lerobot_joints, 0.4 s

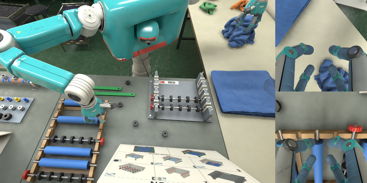R joints 52 93 -58 125 90 -77 121, 354 -402 859, 0 -1 -100, 25 -97 1, 33, tips 0 -24 123, 23 0 123, 0 23 123, -23 0 123. L joints 82 115 -70 128 -69 87 -90, 304 441 1001, 1 0 -100, -54 -84 0, 42, tips 0 27 123, 27 0 123, 0 -28 123, -27 0 123. Torso joints 381. Base. Camera 662 -346 1417, -51 24 -83, 46 89 -3
{"right_j1.pos": 51.9, "right_j2.pos": 93.3, "right_j3.pos": -58.0, "right_j4.pos": 124.7, "right_j5.pos": 89.6, "right_j6.pos": -76.8, "right_j7.pos": 121.1, "right_grip.pos": 26, "right_thumb_x.pos": 0.0, "right_thumb_y.pos": -23.6, "right_thumb_z.pos": 123.3, "right_index_x.pos": 22.9, "right_index_y.pos": 0.0, "right_index_z.pos": 123.0, "right_middle_x.pos": 0.0, "right_middle_y.pos": 23.0, "right_middle_z.pos": 123.4, "right_ring_x.pos": -22.9, "right_ring_y.pos": 0.0, "right_ring_z.pos": 122.8, "left_j1.pos": 82.0, "left_j2.pos": 114.7, "left_j3.pos": -70.2, "left_j4.pos": 128.1, "left_j5.pos": -68.9, "left_j6.pos": 86.7, "left_j7.pos": -90.3, "left_grip.pos": 33, "left_thumb_x.pos": 0.0, "left_thumb_y.pos": 27.4, "left_thumb_z.pos": 122.8, "left_index_x.pos": 26.8, "left_index_y.pos": 0.0, "left_index_z.pos": 122.9, "left_middle_x.pos": 0.0, "left_middle_y.pos": -27.6, "left_middle_z.pos": 122.5, "left_ring_x.pos": -27.0, "left_ring_y.pos": 0.0, "left_ring_z.pos": 122.8, "t1.pos": 381.0, "forward.pos": 0.0, "left.pos": 0.0, "turn_left.pos": 0.0}

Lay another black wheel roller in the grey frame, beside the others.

{"right_j1.pos": 45.3, "right_j2.pos": 101.1, "right_j3.pos": -58.7, "right_j4.pos": 110.6, "right_j5.pos": 95.8, "right_j6.pos": -69.8, "right_j7.pos": 97.9, "right_grip.pos": 27, "right_thumb_x.pos": 0.0, "right_thumb_y.pos": -23.6, "right_thumb_z.pos": 123.4, "right_index_x.pos": 23.1, "right_index_y.pos": 0.0, "right_index_z.pos": 123.0, "right_middle_x.pos": 0.0, "right_middle_y.pos": 22.9, "right_middle_z.pos": 123.4, "right_ring_x.pos": -23.0, "right_ring_y.pos": 0.0, "right_ring_z.pos": 122.8, "left_j1.pos": 82.0, "left_j2.pos": 114.7, "left_j3.pos": -70.2, "left_j4.pos": 128.1, "left_j5.pos": -68.9, "left_j6.pos": 86.6, "left_j7.pos": -90.3, "left_grip.pos": 33, "left_thumb_x.pos": 0.0, "left_thumb_y.pos": 27.4, "left_thumb_z.pos": 122.8, "left_index_x.pos": 27.1, "left_index_y.pos": 0.0, "left_index_z.pos": 123.0, "left_middle_x.pos": 0.0, "left_middle_y.pos": -27.4, "left_middle_z.pos": 122.3, "left_ring_x.pos": -27.1, "left_ring_y.pos": 0.0, "left_ring_z.pos": 122.8, "t1.pos": 381.0, "forward.pos": 0.0, "left.pos": 0.0, "turn_left.pos": 0.0}
